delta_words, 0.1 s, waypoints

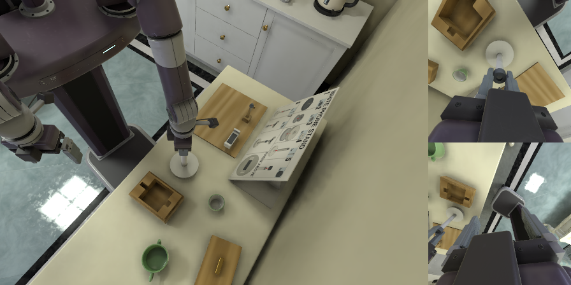R -341 600 245, 1 100 0, -100 1 -1, 94. L -31 727 347, 0 100 0, -4 0 100, 28. Base. Camera 1694, 8 89 45, 100 -9 0

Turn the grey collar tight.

R right 1 tipaway 0 L down 4 cw 36 open 10 B500500500
